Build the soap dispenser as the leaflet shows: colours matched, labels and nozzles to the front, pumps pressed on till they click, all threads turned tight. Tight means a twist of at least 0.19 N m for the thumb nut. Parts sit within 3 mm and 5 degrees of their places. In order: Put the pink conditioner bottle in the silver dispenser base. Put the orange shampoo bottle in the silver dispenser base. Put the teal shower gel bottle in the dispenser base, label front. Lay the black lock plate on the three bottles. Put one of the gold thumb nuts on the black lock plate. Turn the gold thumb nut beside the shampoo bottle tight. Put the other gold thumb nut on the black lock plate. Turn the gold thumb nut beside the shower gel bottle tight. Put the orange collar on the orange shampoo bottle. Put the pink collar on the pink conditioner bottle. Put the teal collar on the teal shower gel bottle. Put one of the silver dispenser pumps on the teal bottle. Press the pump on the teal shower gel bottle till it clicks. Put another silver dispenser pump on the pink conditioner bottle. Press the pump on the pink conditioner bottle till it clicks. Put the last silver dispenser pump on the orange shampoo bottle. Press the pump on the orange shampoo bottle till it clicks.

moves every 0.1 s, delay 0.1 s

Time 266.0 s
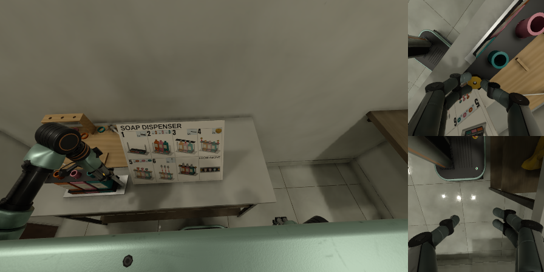C555 R572680254500600500494500600060t500461645i512538646m488538646e601591186 L403643305501600500436501577014t500516644i512484646m488487645e379603231

L500499499500497500500
L500499499
hold
hold
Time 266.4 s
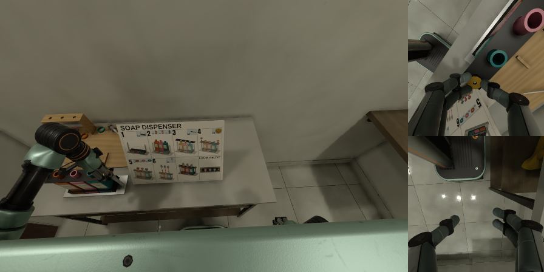C555 R572680254500600500494500600060t500461645i512538646m488538646e601591186 L403644305501600500436501577014t500516644i512484646m488486645e379603231

hold
L501499499500504500500
L501499499500506500500
hold
hold
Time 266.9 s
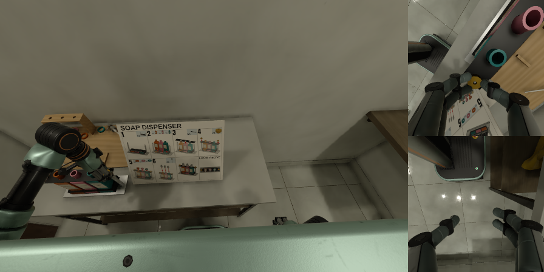C555 R572680254500600500494500600060t500461645i512538646m488538646e601591186 L403644305501600499439501580014t500516644i512484646m488487645e380604231

hold
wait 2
L501499499500504500500
L501499499501506500500
L501499499501505500500
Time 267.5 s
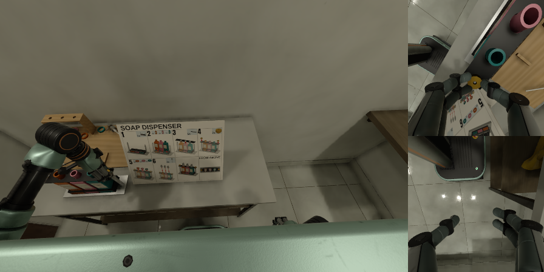C555 R572680254500600500494500600060t500461645i512538646m488538646e601591186 L403644305501600499442501581014t500516644i512484646m488487645e380604231

L501499499500503500500
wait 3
Lt500488495i500510496m500507497
Lt500499500i500501500m500501500
Lt500501500i500499500m500499500
Lt500502500i500498500m500497500
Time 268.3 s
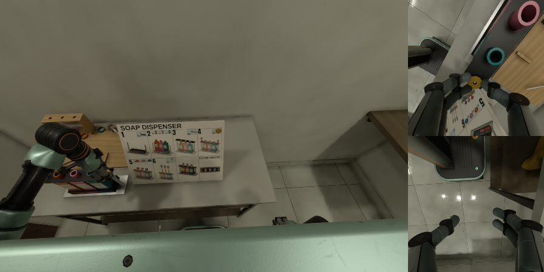C555 R572680254500600500494500600060t500461645i512538646m488538646e601591186 L403643305501600500444501583015t500517645i512483646m488486646e380604231

Lt500503500i500497500m500496500
Lt500507500i500493500m500490500
Lt500509500i500492500m500488501
Lt500506500i500494500m500491501
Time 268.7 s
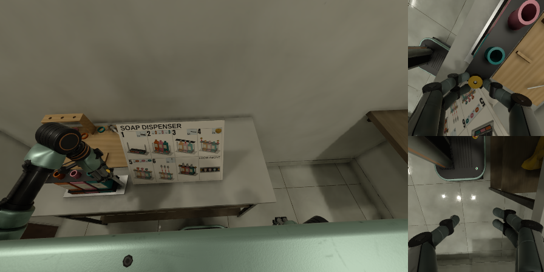C555 R572680254500600500494500600060t500461645i512538646m488538646e601591186 L403643305501600500445501583023t500522645i512480646m488482646e380604231

Lt500502500i500497500m500496500
Lm500499500
L500494500t500503500i500497500m500497500
L500485499
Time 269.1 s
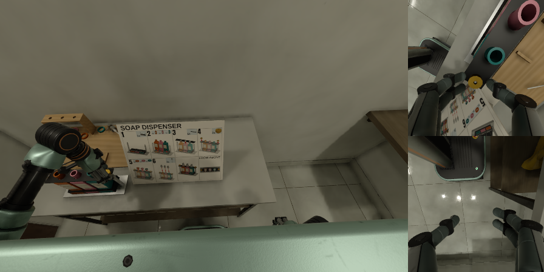C555 R572680254500600500494500600060t500461645i512538646m488538646e601591186 L403643305501600500445501583036t500527645i512474646m488474646e380604231

L500477499
L500475500
L500480500
hold
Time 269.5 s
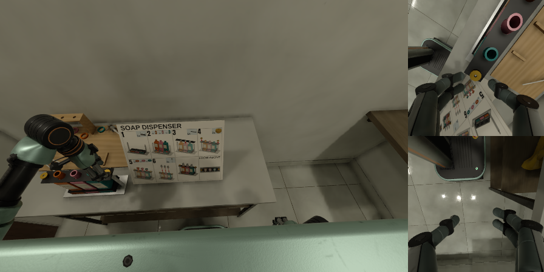C555 R572680254500600500494500600060t500461645i512538646m488538646e601591187 L403635305501600500445501583042t500530645i512471646m488471646e375599233

L500497499
hold
L500499500
hold
hold
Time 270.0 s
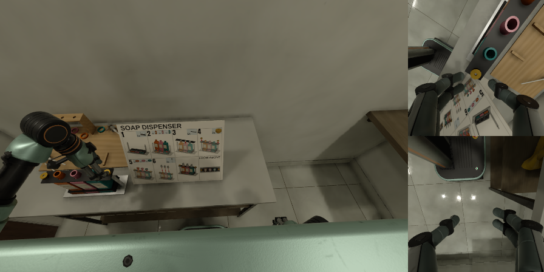C555 R572680254500600500494500600060t500461645i512538646m488538646e601591187 L403634304501600500445501583042t500530645i512471646m488471646e374597234

hold
L498500503501495499500t500492500i500508500m500508500
L495501507503489498500t500489500i500511500m500511500
L490503514505479496500t500489500i500511500m500512500
